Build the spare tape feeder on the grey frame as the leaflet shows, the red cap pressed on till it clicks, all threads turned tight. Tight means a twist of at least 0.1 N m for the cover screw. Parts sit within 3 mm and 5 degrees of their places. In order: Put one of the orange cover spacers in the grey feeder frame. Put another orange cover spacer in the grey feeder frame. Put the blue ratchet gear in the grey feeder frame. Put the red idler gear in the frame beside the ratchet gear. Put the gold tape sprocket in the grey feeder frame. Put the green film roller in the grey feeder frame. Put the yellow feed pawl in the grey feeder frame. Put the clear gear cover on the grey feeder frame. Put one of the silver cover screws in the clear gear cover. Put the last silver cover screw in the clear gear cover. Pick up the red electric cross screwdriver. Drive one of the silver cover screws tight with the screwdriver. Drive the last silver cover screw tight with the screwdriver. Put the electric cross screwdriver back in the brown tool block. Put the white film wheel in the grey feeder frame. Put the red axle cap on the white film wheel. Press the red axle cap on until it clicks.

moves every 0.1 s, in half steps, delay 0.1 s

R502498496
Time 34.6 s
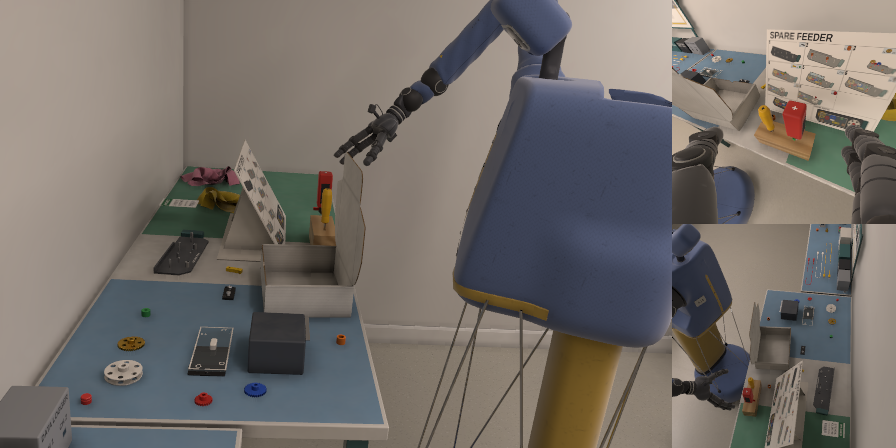C518 R520600706438568460459515590152t500408677i515590678m485590678e641455726

R502498496
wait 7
R502496498t500501500i500499500m500499500
R502492498t500509500i500491500m500491500e513510509
R500490498t500512500i500488500m500488500e523516512
R502492496t500511499i500489499m500489499e519514511
R502494496t500508499i500490499m500490499
Rt500506500i500489500m500489500
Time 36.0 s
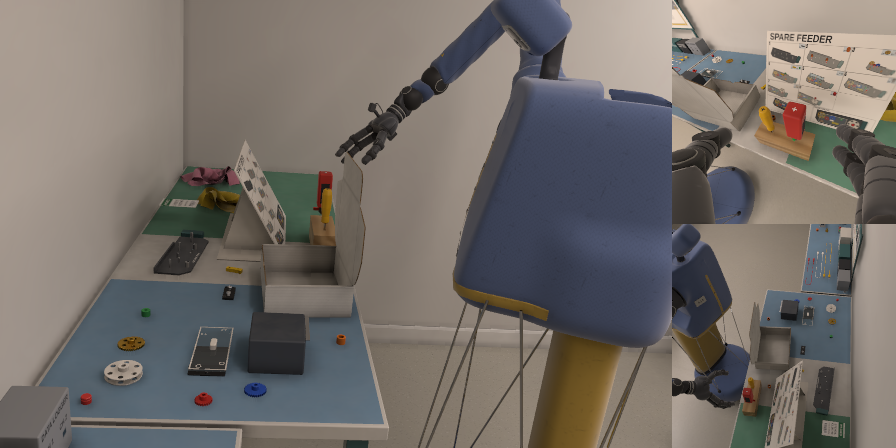C518 R520599706438567460459515590133t500421677i515577678m485577678e645457727

Rt500506500i500488500m500488500
Rt500506500i500488500m500488500
Rt500507500i500488500m500488500
R502496496t500508500i500488500m500488500
R504494496t500509500i500488500m500488500
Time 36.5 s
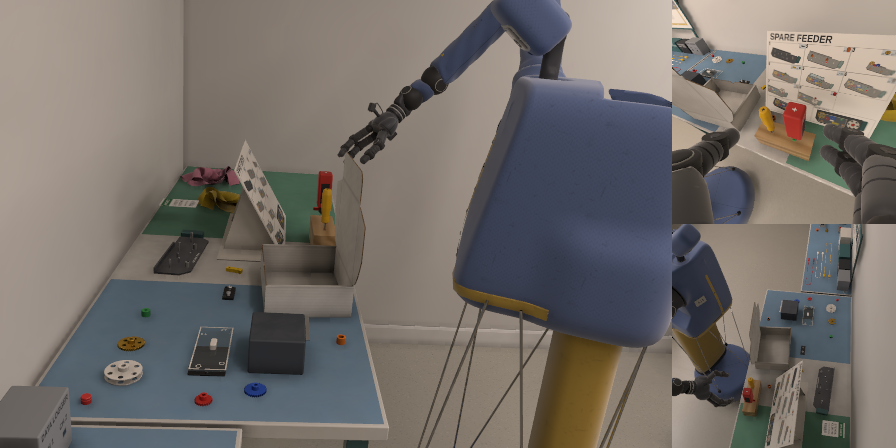C518 R520599706438568460459515590105t500431677i515559678m485559678e645456727

Rt500509500i500488497m500488497
R502496496t500509500i500488492m500488492
Rt500509500i500487486m500487486
Rt500510500i500488486m500488486
Rt500510496i500489490m500489490
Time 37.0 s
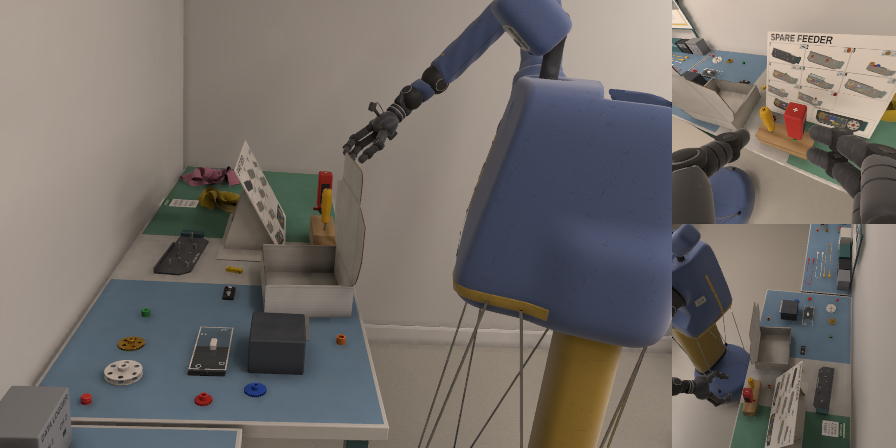C518 R520599706438568460459515590066t500447677i515536665m485536665e645456726

Rt500512490i500490495m500490495
R502492496t500512486i500491499m500491499
R502482496t500513486i500495500m500495500e500490506
R502470498t500510491i500495500m500495500e499476508
R500458498t500507496e499464508
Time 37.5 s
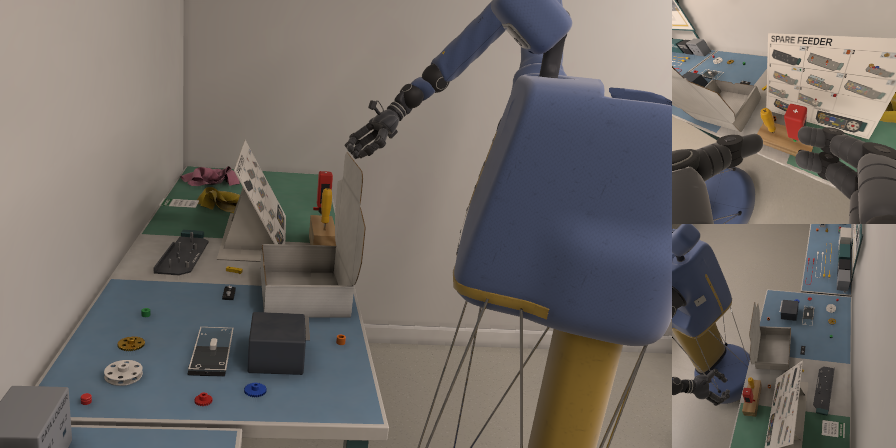C518 R520596706438568460459515590037t500465661i515525660m485525660e645455726

R500448496t500505499i500498500m500498500e504460502
R502442496t500505500e508458499
R502448496t500503500e504460504
R502454498t500503499i500498499m500498499e501462508
R500454498t500505498i500496498m500496498e500462506
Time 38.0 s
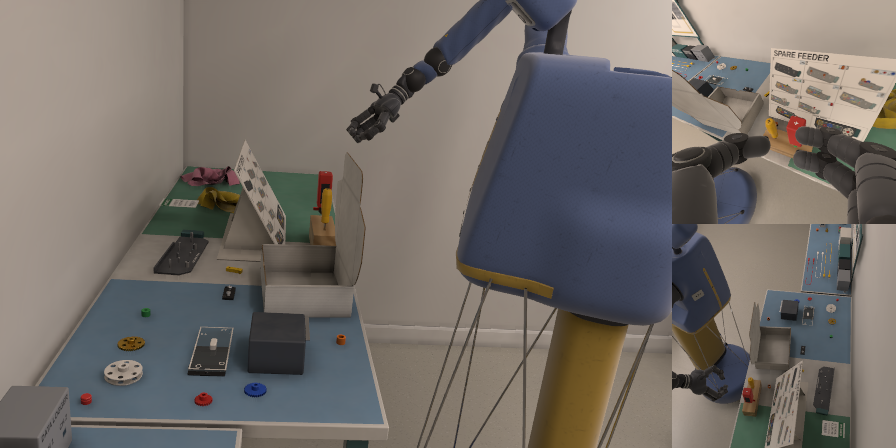C518 R520583706438568460459515590026t500473658i515522660m485522660e646441725

R500452498t500507498i500495498m500495498e502462504
R502456496t500500501i500501501m500501501e500464506
R502456496t500499502e500464506
R502458496e501466508
R502456498e500464506
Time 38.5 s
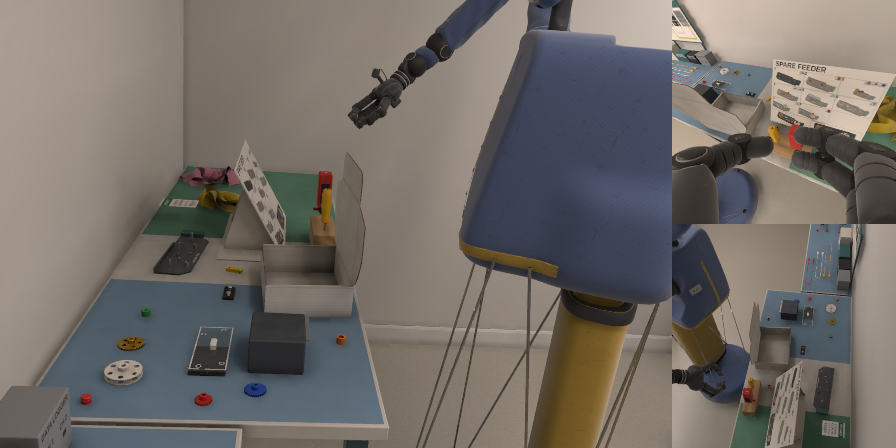C518 R520572706438568460459515590022t500476658i515521660m485521660e646432725

R502456498i500501500m500501500e500464506
R502456496e501464508
R502462496e497466512
R502472496e493474515
R500486498
